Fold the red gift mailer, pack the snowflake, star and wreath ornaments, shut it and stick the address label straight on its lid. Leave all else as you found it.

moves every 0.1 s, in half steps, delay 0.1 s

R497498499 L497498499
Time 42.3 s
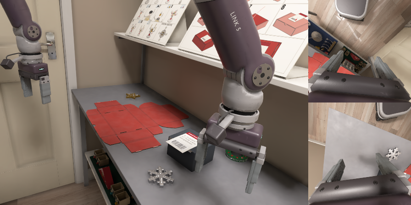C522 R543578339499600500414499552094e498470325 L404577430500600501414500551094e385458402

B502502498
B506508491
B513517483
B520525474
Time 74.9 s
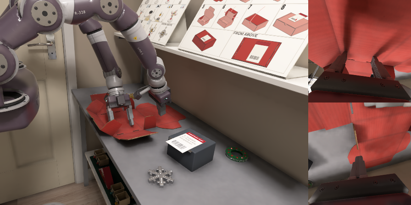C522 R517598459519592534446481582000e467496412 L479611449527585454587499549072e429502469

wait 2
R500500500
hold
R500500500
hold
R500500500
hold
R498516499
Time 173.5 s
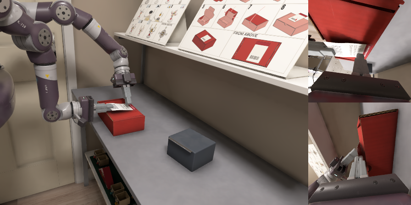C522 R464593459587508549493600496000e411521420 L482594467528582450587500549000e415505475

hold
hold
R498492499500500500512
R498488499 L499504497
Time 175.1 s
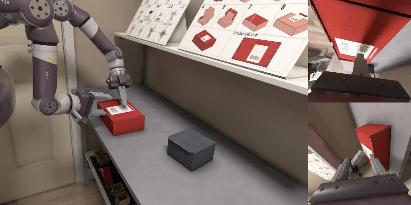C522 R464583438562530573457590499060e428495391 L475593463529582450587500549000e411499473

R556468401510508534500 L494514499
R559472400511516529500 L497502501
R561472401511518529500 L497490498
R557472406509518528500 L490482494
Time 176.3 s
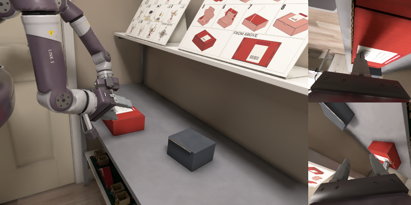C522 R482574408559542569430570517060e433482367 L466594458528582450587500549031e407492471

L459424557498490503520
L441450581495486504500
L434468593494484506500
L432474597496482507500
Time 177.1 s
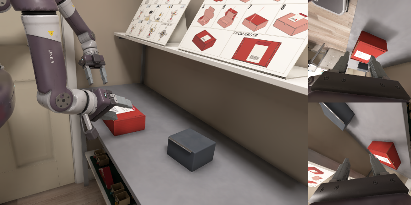C522 R482573408559542569430570517060e433482367 L442576492534581452574508566060e386479488

L458484559497488505500
L483494520
hold
hold
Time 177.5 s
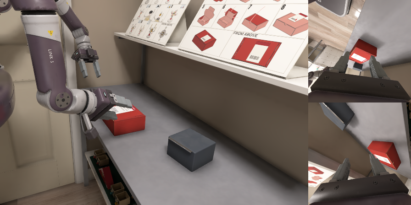C522 R482573408559542569430570517060e433482367 L435574502535581453569511571060e383479491

hold
hold
hold
R497498501
hold
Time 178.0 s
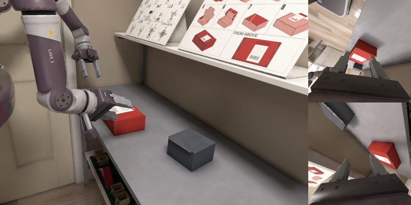C522 R482573408559542569430570517060e433482367 L435574502535581453569511571060e383479491

hold
hold
hold
hold
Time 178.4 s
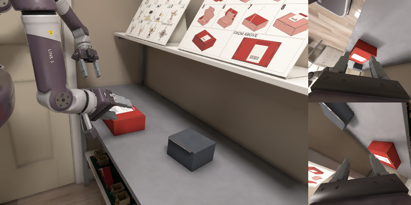C522 R482573408559542569430570517060e433482367 L435574502535581453569511571060e383479491

hold
hold
hold
hold
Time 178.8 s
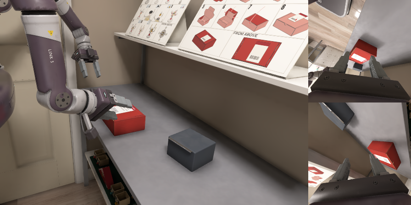C522 R482573408559542569430570517060e433482367 L435574502535581453569511571060e383479491

done
